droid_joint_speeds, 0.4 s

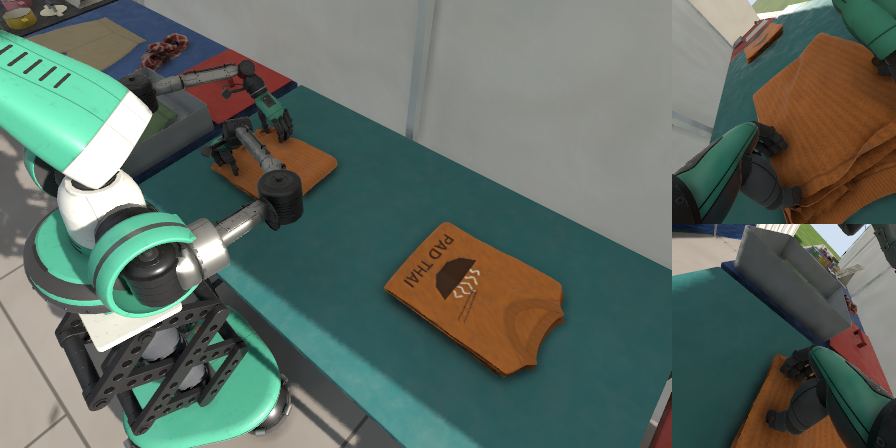R joints 95 1 -94 81 96 -49 -20, 416 224 24, 1 0 -100, -11 99 0, 57, tips 15 11 124, 21 83 125, 4 83 125, -13 83 121, -28 86 109. L joints 93 45 -86 58 122 -73 -76, 617 255 24, 0 1 -100, -13 99 1, 57, tips 15 -10 124, 21 -83 125, 4 -82 125, -12 -84 121, -28 -86 109. Torso joints 179. Base. Camera 70 -755 902, 39 50 -77, 75 -66 -5

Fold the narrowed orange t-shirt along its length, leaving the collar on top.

[-0.01, 0.00, -0.01, -0.01, 0.00, 0.01, -0.01, 0.41, 0.000, 0.000, 0.000, 0.000, 0.000, 0.000, 0.001, 0.000, 0.002, 0.000, 0.000, 0.000, 0.000, 0.000, 0.000, -0.01, 0.00, 0.00, 0.00, 0.00, 0.00, -0.01, 0.40, 0.001, -0.002, 0.000, 0.000, -0.003, 0.002, 0.000, -0.003, -0.001, 0.000, 0.000, 0.000, 0.000, 0.000, 0.000, 0.000, 0.000, 0.000, 0.000]
